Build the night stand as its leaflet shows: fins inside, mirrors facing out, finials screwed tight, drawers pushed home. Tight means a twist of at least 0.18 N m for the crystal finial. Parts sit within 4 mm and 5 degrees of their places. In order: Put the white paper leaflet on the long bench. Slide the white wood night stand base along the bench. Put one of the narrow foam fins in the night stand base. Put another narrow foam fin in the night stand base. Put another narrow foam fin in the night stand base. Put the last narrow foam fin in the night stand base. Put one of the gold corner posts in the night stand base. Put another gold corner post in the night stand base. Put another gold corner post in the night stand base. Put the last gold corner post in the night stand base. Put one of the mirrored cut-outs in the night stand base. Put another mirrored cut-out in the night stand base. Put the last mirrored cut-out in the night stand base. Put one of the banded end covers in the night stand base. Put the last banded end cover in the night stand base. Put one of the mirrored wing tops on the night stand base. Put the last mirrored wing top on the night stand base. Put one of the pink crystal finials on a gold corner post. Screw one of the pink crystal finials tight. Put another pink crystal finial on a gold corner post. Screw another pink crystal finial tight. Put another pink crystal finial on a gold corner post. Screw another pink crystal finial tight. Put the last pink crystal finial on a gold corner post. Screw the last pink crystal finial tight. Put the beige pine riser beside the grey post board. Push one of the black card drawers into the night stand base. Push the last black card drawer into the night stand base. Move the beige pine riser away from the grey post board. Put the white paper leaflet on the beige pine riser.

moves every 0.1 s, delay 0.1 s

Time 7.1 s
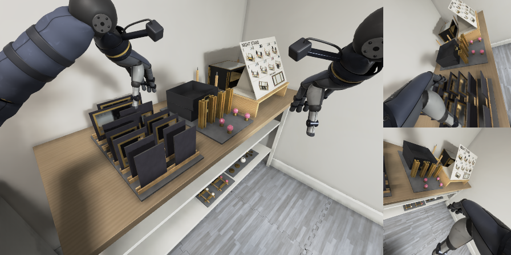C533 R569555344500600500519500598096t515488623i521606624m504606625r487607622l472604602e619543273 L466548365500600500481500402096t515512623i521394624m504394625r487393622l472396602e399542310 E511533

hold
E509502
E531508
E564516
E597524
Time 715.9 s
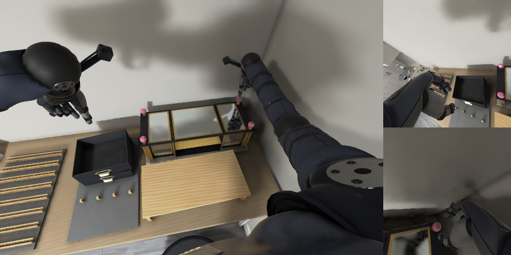C552 R561643420496600491546510588040t515519624i523574625m506574625r490540566l479539559e571599324 L426589329500600500582500443029t515475624i524432625m507431625r490460566l479461560e384540264 E475552

R475494486501488500500
R464494480501485500500
R455495474501482499500e506513487
R449496470501481500500e505512487
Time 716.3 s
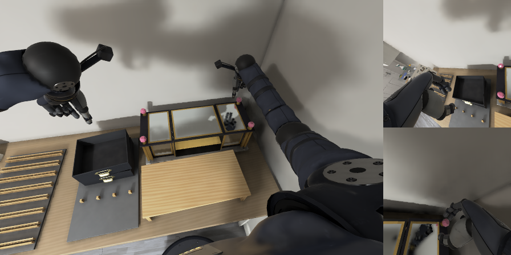C552 R550640414498600492530508595040t515519624i523574625m506574625r490540566l479539559e573603320 L426588329500600499582500443029t515475624i524432625m507431625r490460566l479461560e384540264 E475552

R448498466501480500500
R449499464501480500500
R451500461501480500500
R453500459501480501500
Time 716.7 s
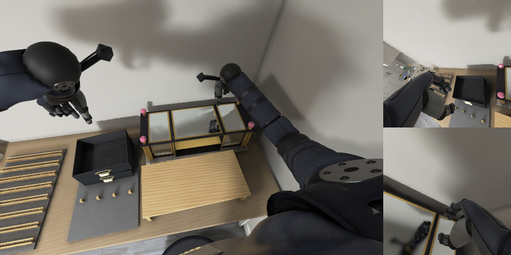C552 R528639399501600494501506600040t515519624i523574625m506574625r490540566l479539559e574608315 L426588329500600500582500443029t515475624i524432625m507431625r490460566l479461560e384540264 E475552

R456501456501480501500
R458501454501480501500
R460502452501480501500
R463503451501480501500
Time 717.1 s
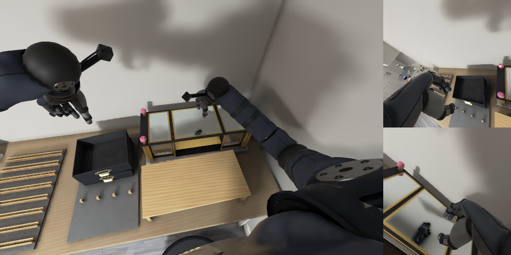C552 R509640380501600497471503596040t515519624i523574625m506574625r490540566l479539559e575613309 L426588329500600499582500443029t515475624i524432625m507431625r490460566l479461560e384540264 E475552

R468505455501482501500
R474506462501484501500
R482506473500487501500
R489506484500490501500
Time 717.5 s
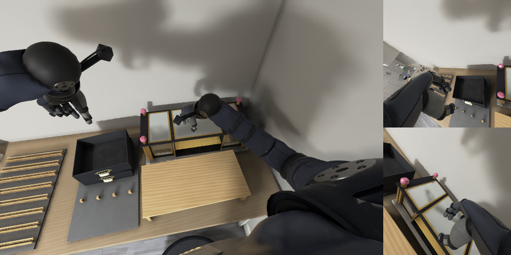C552 R496642361501600500446501584040t515519624i523574625m506574625r490540566l479539559e576617303 L426588329500600500582500443029t515475624i524432625m507431625r490460566l479461560e384540264 E475552

R495504492
hold
hold
hold
Re497503498
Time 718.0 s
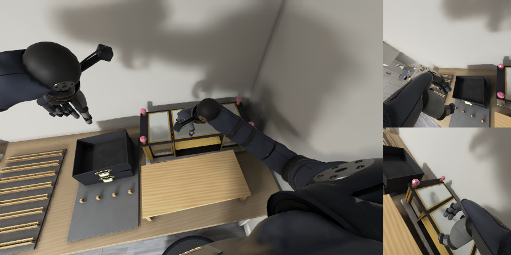C552 R494643359500600500442500582040t515519624i523574625m506574625r490540566l479539559e576617302 L426588329500600500582500443029t515475624i524432625m507431625r490460566l479461560e384540264 E475552

Re488511489
Re479518481
Re473520478
R499500500e471519478
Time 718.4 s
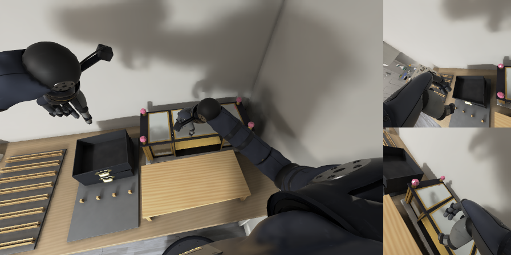C552 R494643359500600499442500582040t515519624i523574625m506574625r490540566l479539559e568624295 L426588329500600500582500443029t515475624i524432625m507431625r490460566l479461560e384540264 E475552

Re469516478
Re471513480
Re482507487
hold
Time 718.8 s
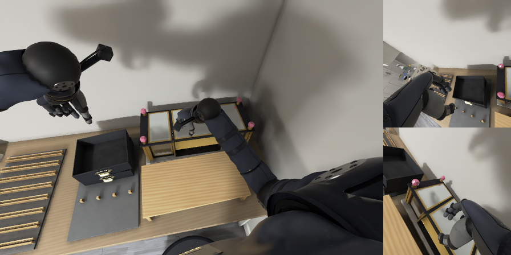C552 R494643359500600499442501582040t515519624i523574625m506574625r490540566l479539559e558629287 L426589329500600500582500443029t515475624i524432625m507431625r490460566l479461560e384540264 E475552

R501500500
hold
hold
B500500499
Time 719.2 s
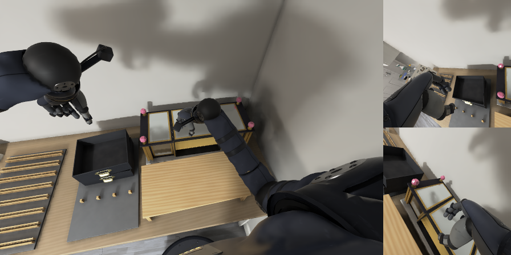C552 R495643359500600500442501582040t515519624i523574625m506574625r490540566l479539559e557629287 L426589329500600500582500443029t515475624i524432625m507431625r490460566l479461560e384540264 E475552

B500500492
B500500480
B500500466
R503500501 L503500501 B500500454
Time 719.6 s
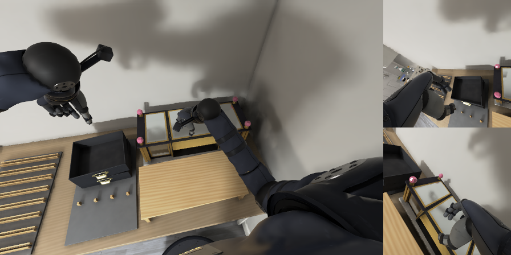C552 R495643359501600500442501582040t515519624i523574625m506574625r490540566l479539559e558629288 L426589329500600500582500443029t515475624i524432625m507431625r490460566l479461560e384540264 E475552

B500500443
B500500434
L501499501 B500500428
R501500499 B500500425
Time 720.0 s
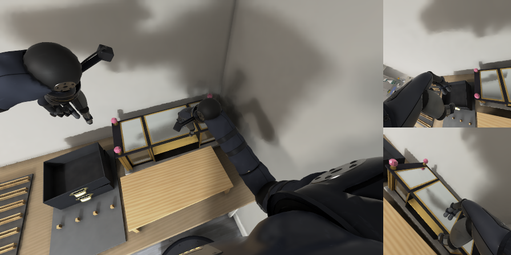C552 R495643359500600500442501582040t515519624i523574625m506574625r490540566l479539559e558629287 L426589329500600499582500443029t515475624i524432625m507431625r490460566l479461560e384540264 E475552

B500500424
L501500499 B500500425
B500500429
B500500435
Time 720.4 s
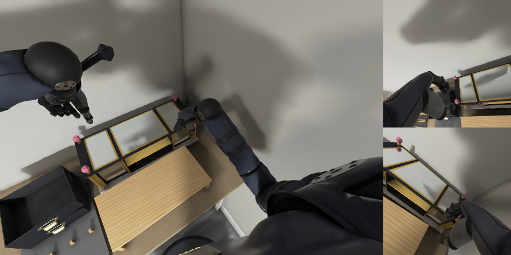C552 R495643359500600499442501582040t515519624i523574625m506574625r490540566l479539559e558629287 L426589329500600499582500443029t515475624i524432625m507431625r490460566l479461560e384540264 E475552

B500500443
R499499499 B500500454
L498500499 B500500466
R498499499 B500500479
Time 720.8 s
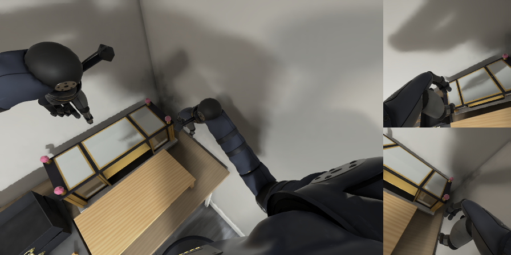C552 R495643359500600499442500582040t515519624i523574625m506574625r490540566l479539559e558629287 L426589329500600499582500443029t515475624i524432625m507431625r490460566l479461560e384540264 E475552

L498500499 B499500491
R497500500 L498500498 B492500499
B480500501
B466500500
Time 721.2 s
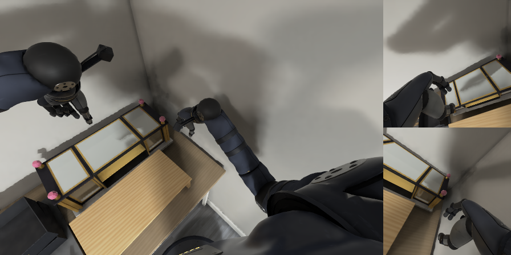C552 R495644358501600499442501582040t515519624i523574625m506574625r490540566l479539559e559629285 L426589329500600499582499443029t515475624i524432625m507431625r490460566l479461560e385540262 E475552

B454500499
B446500499
B440500499
B437500499
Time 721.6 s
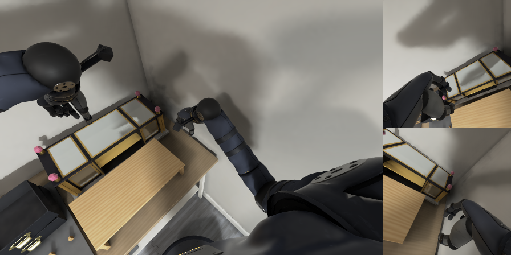C552 R494643359500600500442500582040t515519624i523574625m506574625r490540566l479539559e557629288 L426588329500600500582500443029t515475624i524432625m507431625r490460566l479461560e383540264 E475552

B438500499
B442500499
B448500499
B458500499
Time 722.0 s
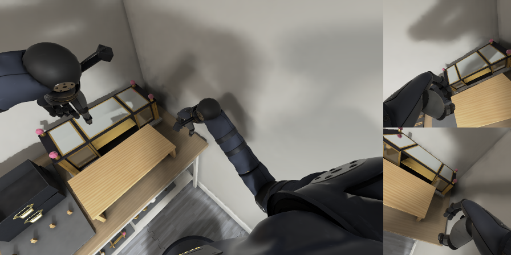C552 R494643359500600500442500582040t515519624i523574625m506574625r490540566l479539559e557629288 L426589329500600500582500443029t515475624i524432625m507431625r490460566l479461560e384540264 E475552

R500501501 B470500499
B484500500
B495500503
B501500510
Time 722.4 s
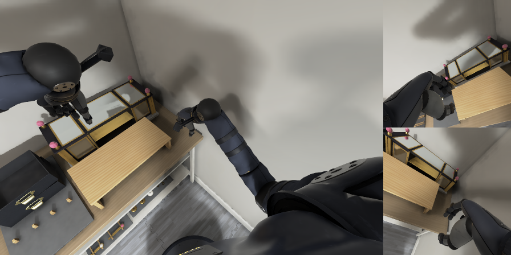C551 R494643359500600500442500582040t515519624i523574625m506574625r490540566l479539559e557629288 L426588329499600500582500443029t515475624i524432625m507431625r490460566l479461560e383541265 E475552

B501500521
R499499500500499500500 B500500532
L499498495 B500500542
R499498496 B500500551
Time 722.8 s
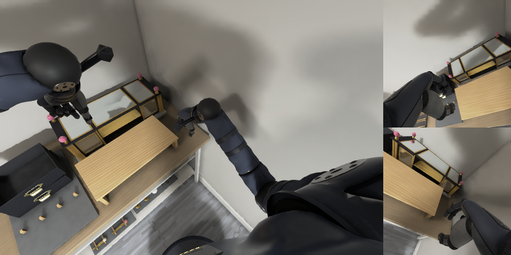C552 R494643359500600499442501581040t515519624i523574625m506574625r490540566l479539559e559629286 L426589329500600499582500443029t515475624i524432625m507431625r490460566l479461560e384540265 E475552

B500500559
B500500566
B500500571
B500500575
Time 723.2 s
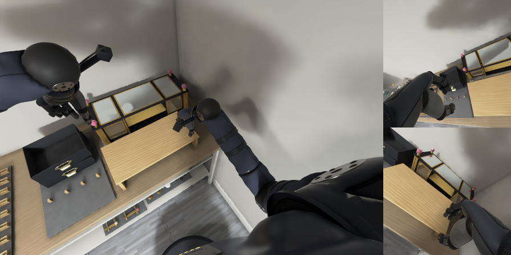C552 R494643359500600500442500581040t515519624i523574625m506574625r490540566l479539559e559629285 L425589329500600499582500443029t515475624i524432625m507431625r490460566l479461560e385540266 E475552

R499499498 B500500579
B500500581
B500500580
L500500500 B500500578
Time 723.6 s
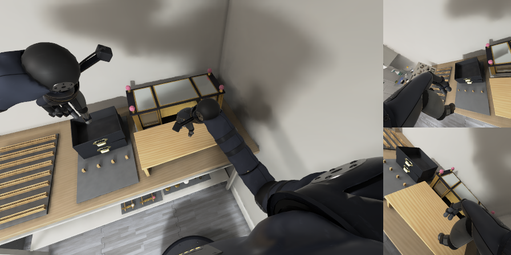C552 R494643359500600500442500581040t515519624i523574625m506574625r490540566l479539559e558629288 L425589329500600500582500443029t515475624i524432625m507431625r490460566l479461560e384540264 E475552

B500500576
B500500572
B500500566
R501499500 B500500558
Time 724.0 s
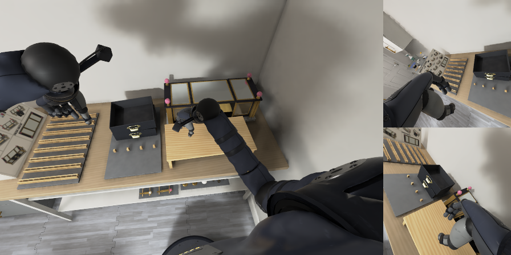C552 R494643359500600500442501581040t515519624i523574625m506574625r490540566l479539559e558629287 L425589329500600500582500443029t515475624i524432625m507431625r490460566l479461560e384540263 E475552

B500500550
B500500541
R502500500 L502500501 B500500532
R502500500 B500500521
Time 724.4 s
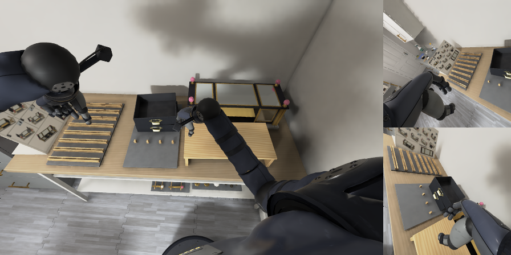C552 R494643359500600500442500581040t515519624i523574625m506574625r490540566l479539559e558629288 L425589329500600500582500443029t515475624i524432625m507431625r490460566l479461560e384540264 E475552

B500500510
R502500500 L502499501
hold
hold
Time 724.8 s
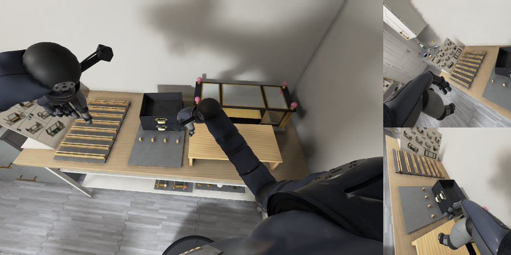C552 R495643359500600500442500581040t515519624i523574625m506574625r490540566l479539559e558629287 L426589329500600500582500443029t515475624i524432625m507431625r490460566l479461560e384540264 E475552

hold
L499500499
hold
hold
